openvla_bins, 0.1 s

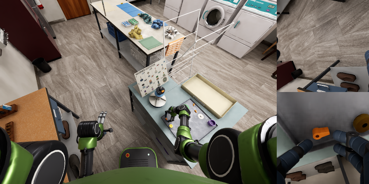R 283 258 1032, -25 71 66, 37 70 -61, 30, tips 0 -24 146, 12 23 147, -12 23 147. L -233 215 720, -1 -12 99, 1 99 12, 126, tips 0 75 145, 12 -74 147, -12 -74 147. Base. Camera 1050, 0 -54 -84

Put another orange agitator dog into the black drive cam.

127 130 130 128 128 128 61 128 128 128 128 128 128 128 128 128 128 128 128 128 128 128 255 128 128 128 128 128 128 128 128 128 128 128 128
